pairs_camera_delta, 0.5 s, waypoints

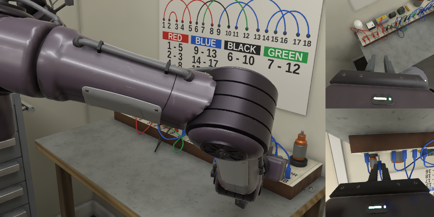R 284 128 902, 59 0 81, -79 -21 58, 12. L -271 -167 1125, 54 71 46, 20 42 -88, 24. Base. Camera 512, 0 -94 -34

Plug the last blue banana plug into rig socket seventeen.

R: position x=+3 y=+12 z=+9 rotation rx=+0.3 ry=+0.3 rz=-0.8 grip=-11 | L: position x=+0 y=+0 z=+0
